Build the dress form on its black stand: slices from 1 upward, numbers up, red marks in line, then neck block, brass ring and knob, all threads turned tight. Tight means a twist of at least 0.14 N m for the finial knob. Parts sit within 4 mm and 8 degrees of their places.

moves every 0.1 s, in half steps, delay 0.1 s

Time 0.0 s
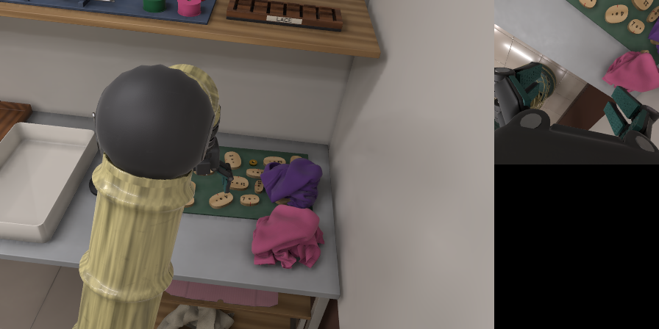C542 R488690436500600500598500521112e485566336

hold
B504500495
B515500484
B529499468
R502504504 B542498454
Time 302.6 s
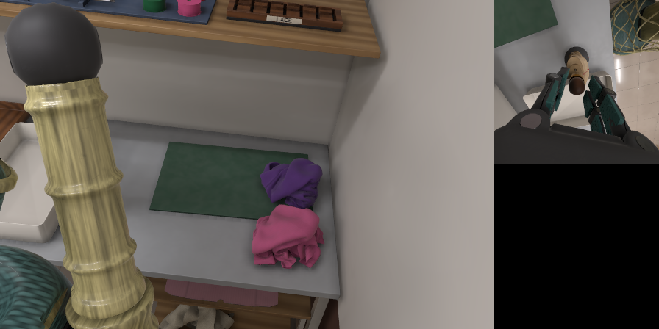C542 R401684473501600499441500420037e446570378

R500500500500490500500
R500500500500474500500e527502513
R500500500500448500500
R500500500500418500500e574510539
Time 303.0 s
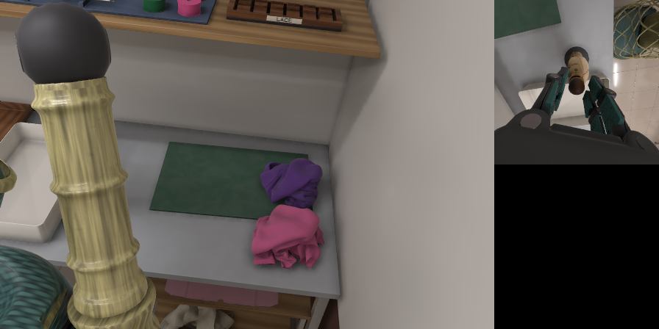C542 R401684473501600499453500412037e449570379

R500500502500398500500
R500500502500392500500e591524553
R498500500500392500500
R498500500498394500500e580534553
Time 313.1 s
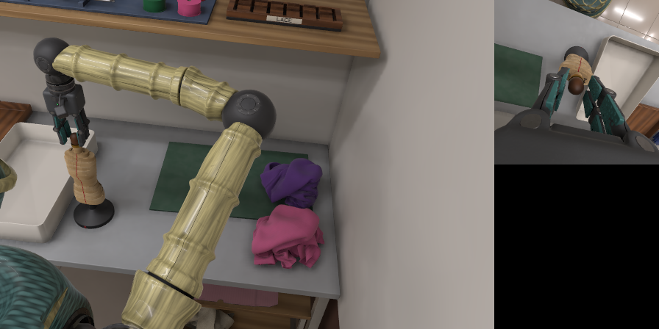C542 R401684473501600500400501506037e514632434

R498500498
hold
hold
hold
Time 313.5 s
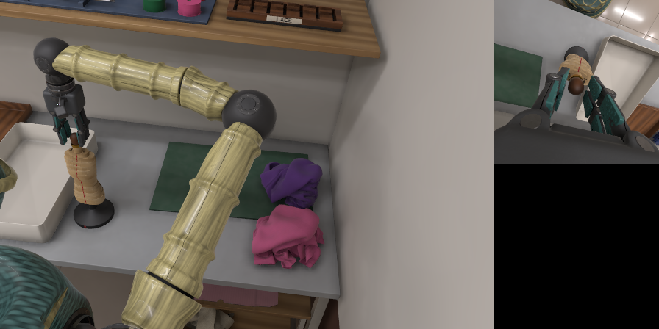C542 R401685473501600500400501507037e514632434

hold
R498502500500500500481
hold
R500500498
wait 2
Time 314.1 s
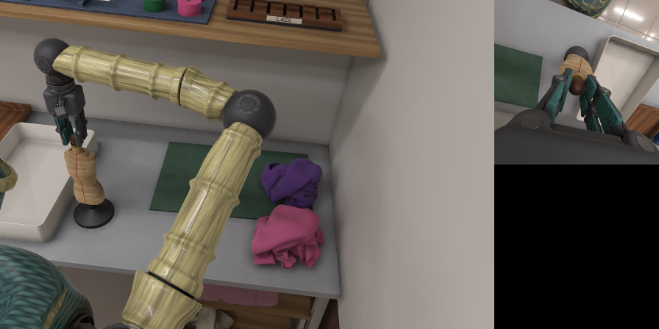C542 R401685473501600500400501507024e514632434

hold
R498498498500508500493
R498498498500526500504
R496498498500554500500e493478489
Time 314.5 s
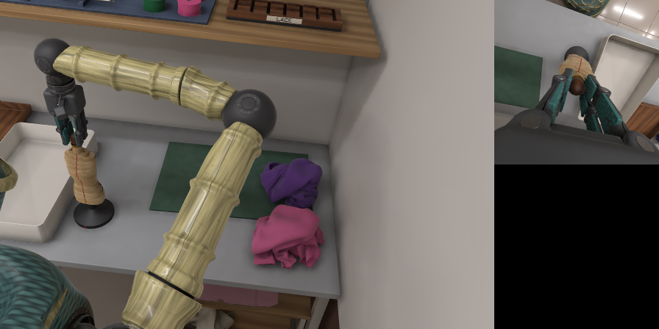C542 R401685473501600500401501512024e514632434

R496498498498582500500
R496498498498602500500e490456479
R496498498500610500500e488454479
R496500498500610500500
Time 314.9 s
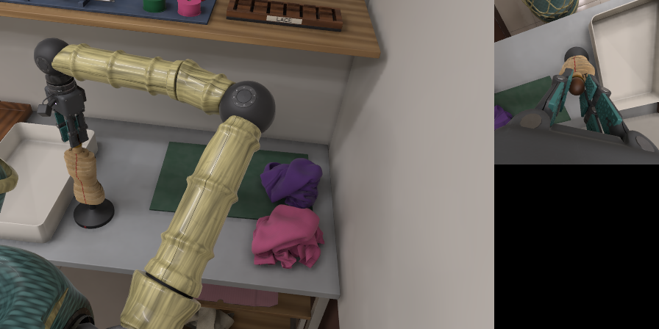C542 R401685473501600499428501569024e513625430

R498500500500608500500e483450472
R498500500500608500500e483452472
R496500500500610500500e479450471
R496500500500608500500
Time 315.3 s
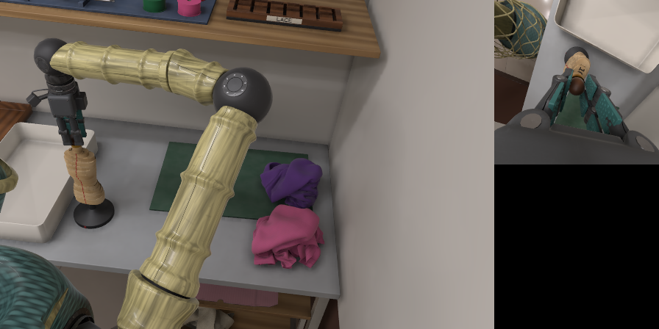C542 R401685473500600499503501600024e509614424

R496500500500608500500e472446467
R496500500500610500500
R498500500500610500500e466446462
R498500500500608500500
